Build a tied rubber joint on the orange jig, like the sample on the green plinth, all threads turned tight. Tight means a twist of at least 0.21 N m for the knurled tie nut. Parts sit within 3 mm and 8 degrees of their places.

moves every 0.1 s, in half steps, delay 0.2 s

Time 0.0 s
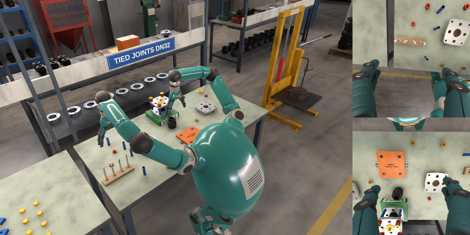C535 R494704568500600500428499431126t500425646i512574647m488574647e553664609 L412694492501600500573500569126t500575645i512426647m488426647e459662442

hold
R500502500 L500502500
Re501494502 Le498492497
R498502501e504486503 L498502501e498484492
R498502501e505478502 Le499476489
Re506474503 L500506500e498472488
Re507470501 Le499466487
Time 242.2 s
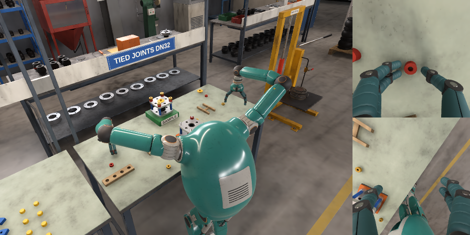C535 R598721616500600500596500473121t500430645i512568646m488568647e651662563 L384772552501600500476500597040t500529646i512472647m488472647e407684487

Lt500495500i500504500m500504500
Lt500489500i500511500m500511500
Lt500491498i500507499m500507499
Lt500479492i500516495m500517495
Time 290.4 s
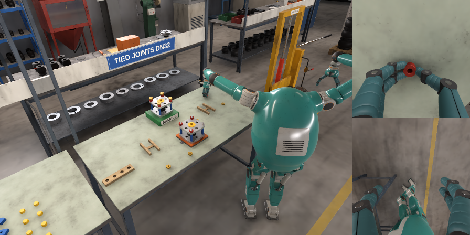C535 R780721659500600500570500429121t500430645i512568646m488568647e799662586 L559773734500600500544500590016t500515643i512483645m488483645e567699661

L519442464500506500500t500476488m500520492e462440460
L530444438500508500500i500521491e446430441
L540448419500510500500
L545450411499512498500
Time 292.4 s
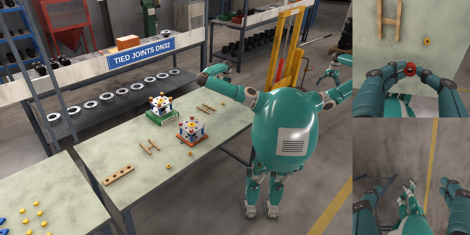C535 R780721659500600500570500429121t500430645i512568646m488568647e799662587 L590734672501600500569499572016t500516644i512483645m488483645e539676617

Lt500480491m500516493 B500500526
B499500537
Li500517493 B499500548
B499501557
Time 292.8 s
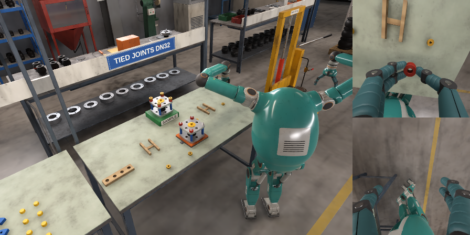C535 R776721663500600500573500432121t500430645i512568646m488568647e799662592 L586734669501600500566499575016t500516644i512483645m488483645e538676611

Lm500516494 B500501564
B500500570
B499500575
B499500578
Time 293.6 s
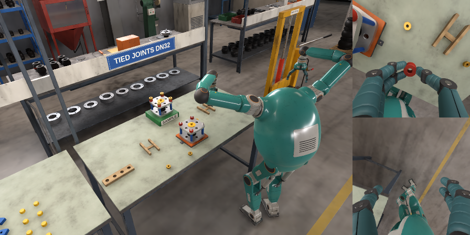C535 R734721696500600500594500465121t500430645i512568646m488568647e782662639 L556734628501600501532499595016t500516644i512483645m488483645e534676556

B499500564
B500500556
L500500500498500501500 B500500546
B500500536
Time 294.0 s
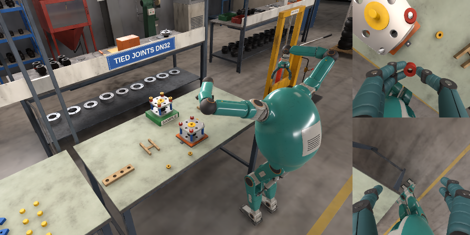C535 R707721707500600500599500486121t500430645i512568646m488568647e765662661 L547734602500600501511499599016t500516644i512483645m488483645e541676527

B500500525
B500500514
hold
hold
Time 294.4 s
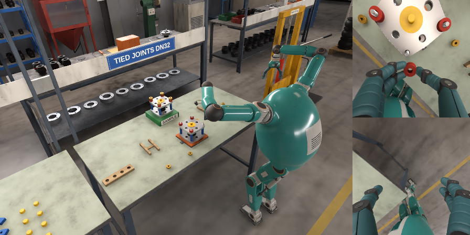C535 R691721710500600500600500497121t500430645i512568646m488568647e755662672 L544734588500600500499500600016t500516644i512483645m488483645e547676513

hold
hold
hold
L498514497
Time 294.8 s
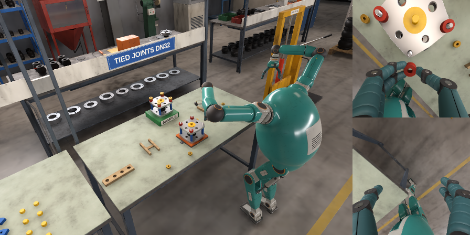C535 R690721710500600500600500498121t500430645i512568646m488568647e754662672 L544734587500600500499500600016t500516644i512483645m488483645e547676512

L497526495500498500500
L497520495
hold
hold
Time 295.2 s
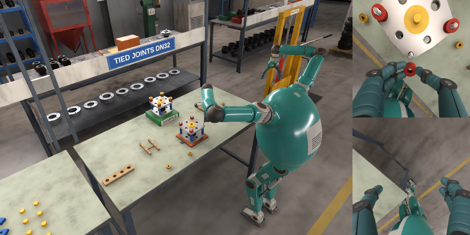C535 R690721710500600500600500498121t500430645i512568646m488568647e754662672 L544737586500600500498500600016t500516644i512483645m488483645e547677512

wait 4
L485502502
L470504503
L471510502
L481514499
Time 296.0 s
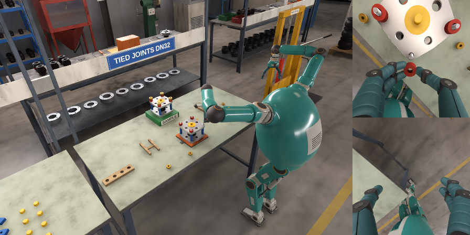C535 R690721710500600500600500498121t500430645i512568646m488568647e754662672 L543738586500600500498500600016t500516644i512483645m488483645e547677512

L491516500
L497514499
L500508500
L500504500
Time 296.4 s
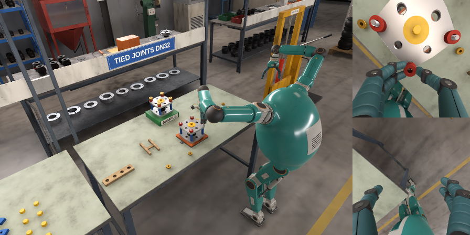C535 R690721710500600500600500498121t500430645i512568646m488568647e754662672 L538740587500600500498500600016t500516644i512483645m488483645e547677513

hold
hold
L500508500
L500516500
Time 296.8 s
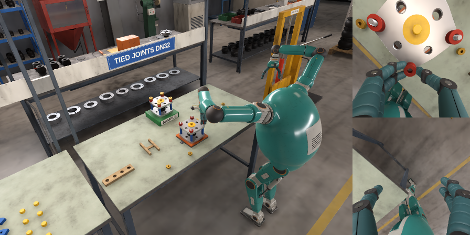C535 R690721710500600500600500498121t500430645i512568646m488568647e754662672 L538741587500600500498500600016t500516644i512483645m488483645e546677513

L500520500
L500518500
hold
Lt500479491i500519493m500517493
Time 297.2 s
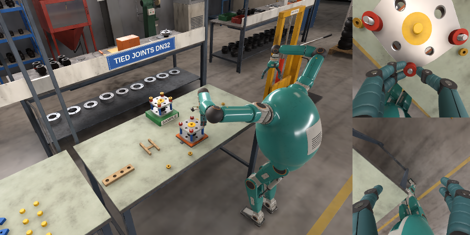C535 R690721710500600500600500498121t500430645i512568646m488568647e754662672 L538745587500600500498500600017t500517644i512482645m488483645e546678513

L500500500
hold
Lt500484493i500514494m500513494
Lt500494498i500505499m500505499
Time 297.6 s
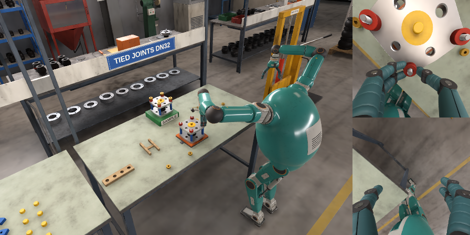C535 R690721710500600500600500498121t500430645i512568646m488568647e754662672 L538745587500600500498500600018t500517644i512482646m488483645e546678513

Lt500501500i500499500m500499500
Lt500502500i500498500m500498500
Lt500502500i500496500m500497500
Lt500503500i500496500m500496500
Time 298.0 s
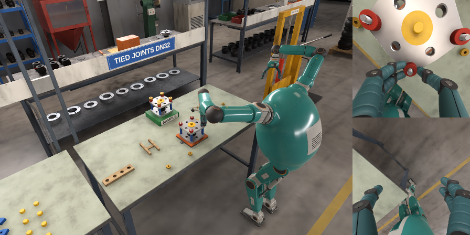C535 R690721710500600500600500498121t500430645i512568646m488568647e754662672 L538745587500600500498500600021t500519645i512481646m488482646e546678513

Lt500507500i500492500m500492500
Lt500508501i500492501m500493501
Lt500506501i500492501
Li500493501
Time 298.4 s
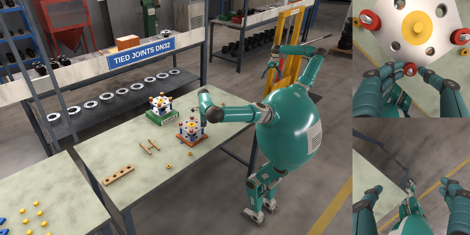C535 R690721710500600500600500498121t500430645i512568646m488568647e754662672 L538745587500600500498500600031t500524645i512476646m488476646e546678513

Lt500501500
hold
Li500497501
hold
Li500498501
L499498498
L498476497500498500500i500499501
L494454490500492500500t500501500m500499500
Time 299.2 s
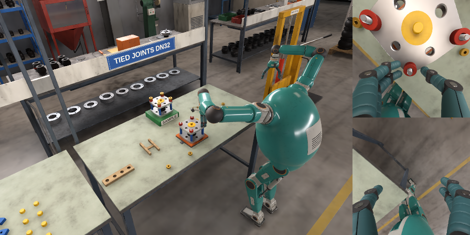C535 R690721710500600500600500498121t500430645i512568646m488568647e754662672 L538745587500600500498500600039t500528645i512470646m488473647e546678513

L478452460500468500500i500502500
L460466428500442500500i500503499
L449484407500426500500
L445498400500420500500
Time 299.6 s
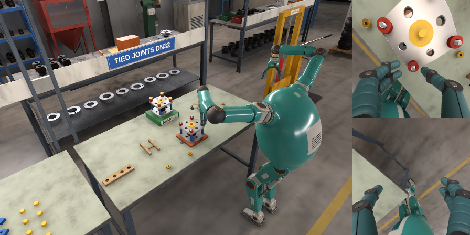C535 R690722710500600500600500498121t500430645i512568646m488568647e754662672 L536738583500600500487500599041t500529645i512470647m488473647e548678509

L445512400500422500500e544520439
L450528409500428500500
L462560432498446501500
L474590453498462501500
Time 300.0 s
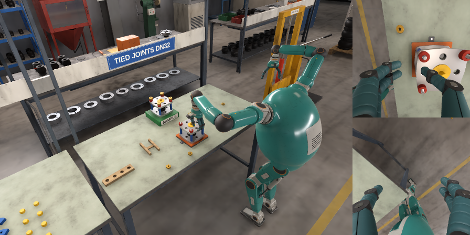C535 R690721710500600500600500498121t500430645i512568646m488568647e754662672 L525737562500600500436500577040t500529645i512472646m488472647e558681495

L481598465498472501500
L486586471500478500500
L491562480500484500500e497506499
L492540486501490502500
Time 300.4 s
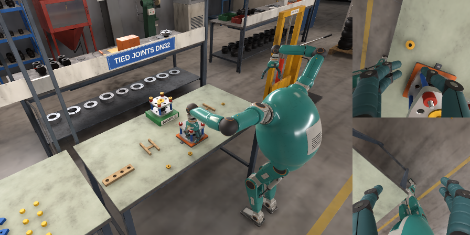C535 R690721710500600500600500498121t500430645i512568646m488568647e754662672 L518754550500600500414500551040t500529645i512472646m488472647e561682491

L494520494501496502500
hold
L500502500
hold
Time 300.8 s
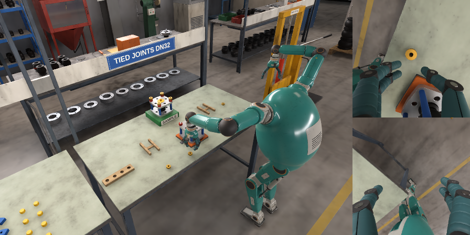C535 R690721710500600500600500498121t500430645i512568646m488568647e754662672 L517764547500600500410500544040t500529645i512472646m488472647e561682491

L500500500500498500500
hold
hold
L493512488
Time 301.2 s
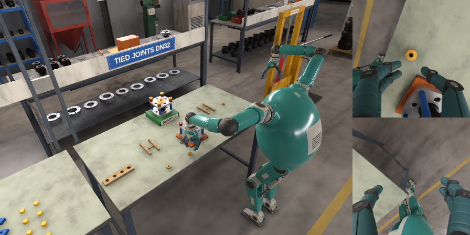C535 R690721710500600500600500498121t500430645i512568646m488568647e754662672 L517764547500600500410500543040t500529645i512472646m488472647e561682491

L486524476
L485530474
L489530481
L494528490
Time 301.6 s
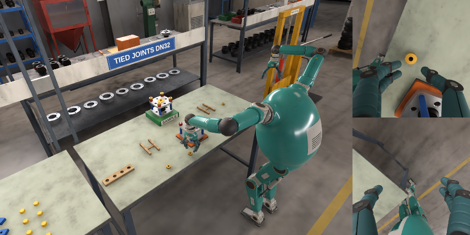C535 R690721710500600500600500498121t500430645i512568646m488568647e754662672 L515766545500600500410500543040t500529645i512472646m488472647e561682491

L498522497
L500512500
hold
hold
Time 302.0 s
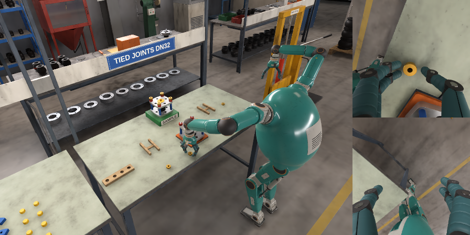C535 R690721710500600500600500498121t500430645i512568646m488568647e754662672 L514772542500600500410500543040t500529645i512472646m488472647e560682492

Lt500496500i500504500m500504500
Lt500489500i500511500m500510500
Lt500491498i500506499m500507499
Lt500498500i500502500m500503500
Lt500498500i500502500m500502500
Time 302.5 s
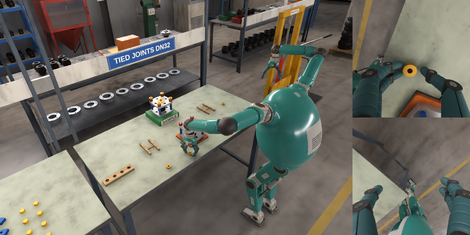C535 R690721710500600500600500498121t500430645i512568646m488568647e754662672 L514773542500600500410500543033t500526646i512475646m488475647e560682492

Lt500486495i500511497m500511496
Lt500473488i500521493m500521492
Lt500468482i500526489m500526488
Lt500471485i500524490m500524490
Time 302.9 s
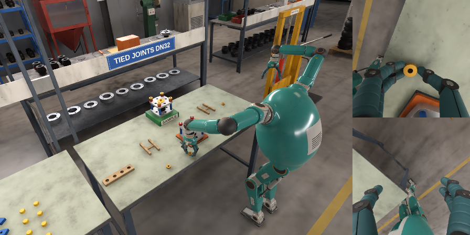C535 R690721710500600500600500498121t500430645i512568646m488568647e754662672 L514773542500600500410500543023t500520645i512480646m488480646e560682492

Lt500473486
Lt500474487i500523491m500522491
Lt500475488i500522491
Lm500521492
L500496500t500476488i500521491m500520492
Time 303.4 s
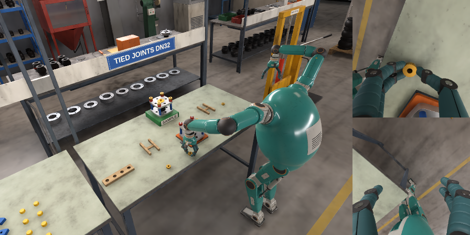C535 R690721710500600500600500498121t500430645i512568646m488568647e754662672 L514773542500600500410500543019t500517644i512481646m488482646e560682492

L499474503
L499448507500496500500t500477489i500521492
L501422522500482500500
L502404536500470500500e500502500
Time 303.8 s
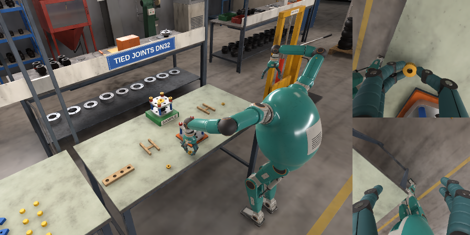C535 R690721710500600500600500498121t500430645i512568646m488568647e754662672 L514769542500600500410500543019t500517644i512481646m488482646e560682491

L501398547500464500500e490502510
L501400555500456500500e480496522
L501410568499446498500e469490535
L502424581501434497500
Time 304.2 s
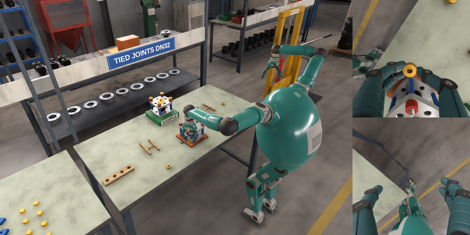C535 R690721710500600500600500498121t500430645i512568646m488568647e754662672 L514749550500600500402500521019t500517644i512481646m488482646e561682491

L501450593502426499500
L502476602500418500500
L503494604499416498500t500478490i500520492m500519493
L503504604502416499500
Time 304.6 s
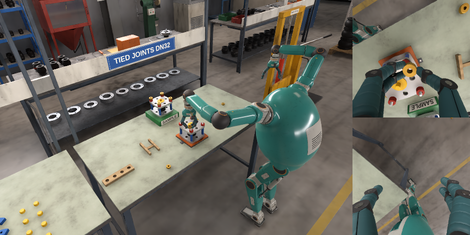C535 R690721710500600500600500498121t500430645i512568646m488568647e754662672 L514735568500600500404500472019t500517644i512481646m488482646e553679501

L502510602502416499500
L501512600502416499500e471488584
L501512593500422500500
L502508581500432500500
